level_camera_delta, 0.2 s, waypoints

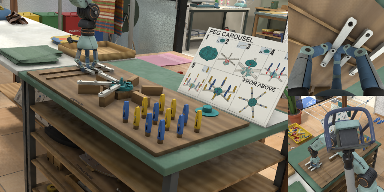R -223 428 1576, 1 100 1, 78 -1 63, 10, tips 0 -19 147, 7 7 143, -7 7 143. Base. Camera 1302, 3 32 95, 100 -8 0

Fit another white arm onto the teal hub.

R500500500500500500490t500511495i494493497m506493495
